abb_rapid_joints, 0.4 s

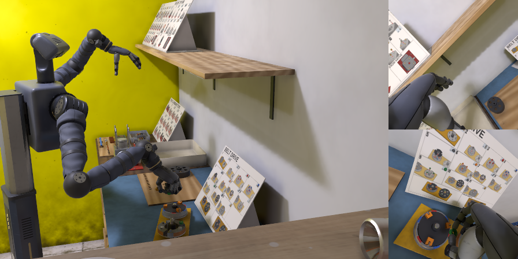R joints -28 47 20 128 24 -82 58, 367 -450 916, -2 7 -100, 73 -68 -7, 4, tips 18 33 106, 19 59 108, 7 44 67, -10 42 60, -21 40 54. L joints 110 37 -60 113 80 -92 48, 470 71 1373, 25 -6 -97, -85 46 -24, 96, tips 15 12 123, 21 -106 124, 4 -106 125, -13 -107 122, -28 -104 102. Torso joints 770. Camera -461 -1789 1609, 56 79 -26, 81 -58 -1
T_ROB_R: MoveAbsJ [-27.6,46.9,20.0,127.7,24.5,-82.0,58.3], vmax, fine, tool0;
T_ROB_R: g_MoveTo 3.9;
T_ROB_R: Set_thumb [18.0,32.6,106.5];
T_ROB_R: Set_index [18.8,58.8,107.9];
T_ROB_R: Set_middle [6.6,44.2,66.5];
T_ROB_R: Set_ring [-10.1,41.6,59.5];
T_ROB_R: Set_little [-21.3,40.4,54.0];
T_ROB_L: MoveAbsJ [110.1,36.6,-59.8,112.8,80.1,-91.8,48.0], vmax, fine, tool0;
T_ROB_L: g_MoveTo 96.0;
T_ROB_L: Set_thumb [15.1,12.0,123.1];
T_ROB_L: Set_index [21.1,-105.7,124.2];
T_ROB_L: Set_middle [4.0,-106.3,125.3];
T_ROB_L: Set_ring [-12.5,-106.9,121.6];
T_ROB_L: Set_little [-28.2,-104.4,102.2];
Set_torso [770.0];

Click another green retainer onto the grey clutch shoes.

T_ROB_R: MoveAbsJ [-41.4,42.6,38.5,120.9,30.8,-69.4,45.0], vmax, fine, tool0;
T_ROB_R: g_MoveTo 0.0;
T_ROB_R: Set_thumb [18.0,36.4,105.6];
T_ROB_R: Set_index [18.8,54.1,105.5];
T_ROB_R: Set_middle [6.6,44.2,65.3];
T_ROB_R: Set_ring [-10.2,42.0,58.4];
T_ROB_R: Set_little [-21.6,41.3,52.5];
